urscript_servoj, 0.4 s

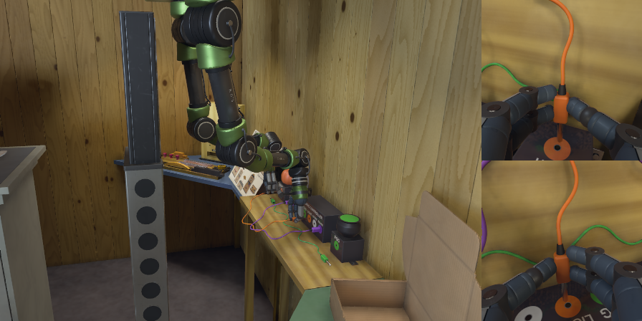R joints -32 9 71 -21 -95 -55, 445 -10 877, 1 24 -97, 4 97 24, 9, tips 0 -13 144, 12 13 146, -12 13 147. L joints 11 0 81 -26 -78 -95, 446 309 873, 1 -24 -97, -3 97 -24, 9, tips 0 13 145, 12 -13 147, -12 -13 147. Torso joints 831. Base. Camera -124 -1314 1516, 25 93 -28, 97 -25 1
servoj([-0.5515, 0.1604, 1.2345, -0.3731, -1.6523, -0.9662]) # right
rq_move(237) # right
set_thumb([0.000, -0.013, 0.144]) # right
set_index([0.012, 0.013, 0.146]) # right
set_middle([-0.012, 0.013, 0.147]) # right
servoj([0.1977, 0.0020, 1.4138, -0.4560, -1.3553, -1.6510]) # left
rq_move(238) # left
set_thumb([0.000, 0.013, 0.145]) # left
set_index([0.012, -0.013, 0.147]) # left
set_middle([-0.012, -0.013, 0.147]) # left
set_torso([0.831])
set_base([0.000, 0.000, 0.0000])

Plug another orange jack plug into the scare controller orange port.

servoj([-0.5569, 0.1647, 1.2227, -0.3790, -1.6365, -0.9903]) # right
rq_move(255) # right
set_thumb([0.000, 0.008, 0.134]) # right
set_index([0.012, -0.005, 0.139]) # right
set_middle([-0.012, -0.005, 0.139]) # right
servoj([0.2000, 0.0026, 1.4133, -0.4557, -1.3423, -1.6793]) # left
rq_move(255) # left
set_thumb([0.000, -0.010, 0.133]) # left
set_index([0.012, 0.006, 0.138]) # left
set_middle([-0.012, 0.006, 0.138]) # left
set_base([0.000, 0.000, -0.0002])
